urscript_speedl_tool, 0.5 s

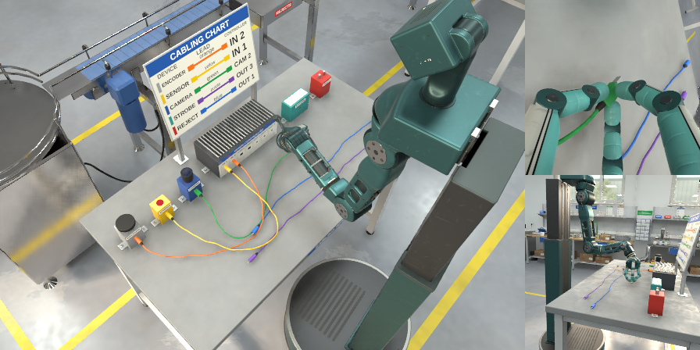R 149 1262 1061, 45 64 63, 89 -38 -25, 11, tips 0 -13 152, 11 6 154, -13 7 152. Base. Camera 1311, 0 82 58, 100 0 0

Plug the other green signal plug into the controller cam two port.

speedl(in_tool([0.006, -0.032, -0.085, 0.50, 0.26, -0.47]), a=5)
rq_move(222)
set_thumb([0.000, 0.000, 0.000])
set_index([0.000, 0.000, 0.000])
set_middle([0.000, 0.000, 0.000])
set_base([0.000, 0.000, 0.000])
